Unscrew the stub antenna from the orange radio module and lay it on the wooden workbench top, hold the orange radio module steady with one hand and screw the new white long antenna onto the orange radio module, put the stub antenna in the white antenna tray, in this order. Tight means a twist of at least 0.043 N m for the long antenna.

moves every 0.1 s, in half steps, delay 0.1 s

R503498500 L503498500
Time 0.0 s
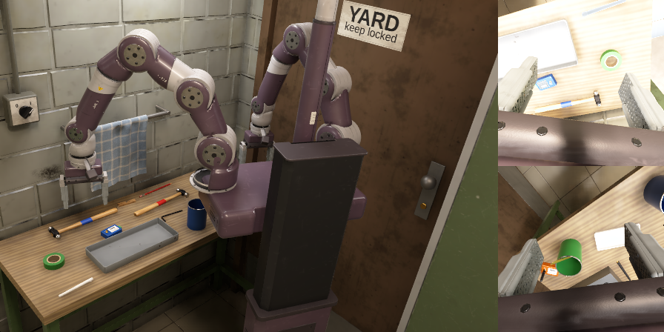C528 R526689611501600499406501465094e546569591 L401687527499600500406499465094e441572526

B504497499
B513490495
B525481490
B536472485
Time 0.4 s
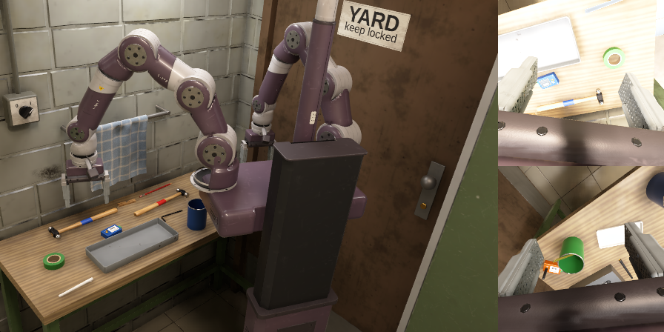C528 R528688614501600500406501466094e548568594 L402687531500600501406500466094e442572529

B543466483
B545464482
B543466482
B537471485
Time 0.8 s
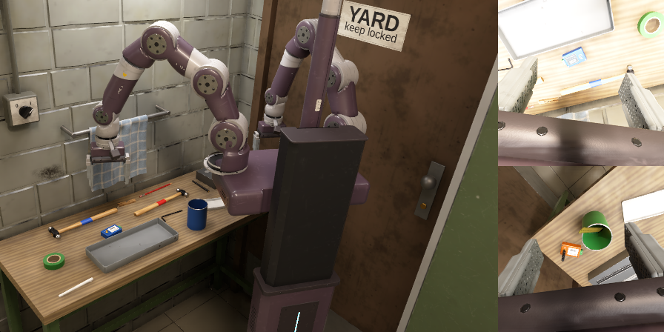C528 R540689639501600499404500471094e558569614 L410687562499600500404499471094e449572554

B527479489
B515489494
hold
hold
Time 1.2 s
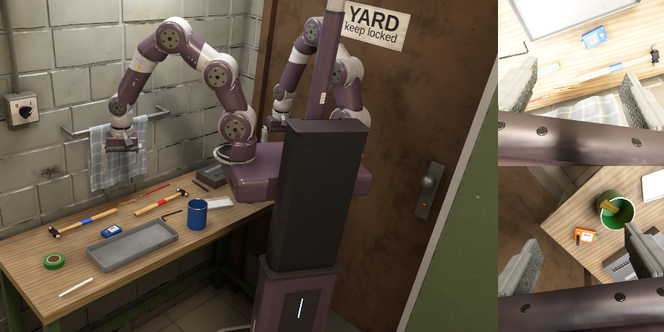C528 R547689650501600499404500473094e565568627 L415686577499600500404499474094e454572571

hold
hold
hold
hold
